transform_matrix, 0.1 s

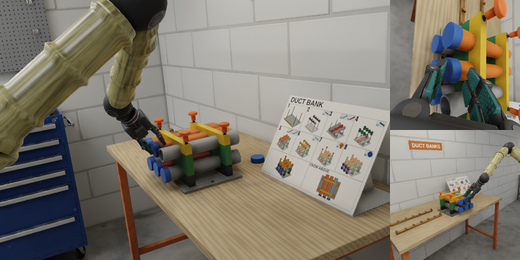R 778 -216 160, 65 -3 -76, 54 -68 49, 42. Base. Camera -253 -975 526, 84 48 -25, 47 -88 -10
matrix: 0.536 0.539 0.650 0.778 0.729 -0.684 -0.034 -0.216 0.427 0.492 -0.759 0.160; gripper: 0.042
base: 0.000 0.000 0.000

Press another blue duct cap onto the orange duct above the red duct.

matrix: 0.535 0.538 0.651 0.785 0.729 -0.684 -0.034 -0.214 0.427 0.492 -0.758 0.149; gripper: 0.039
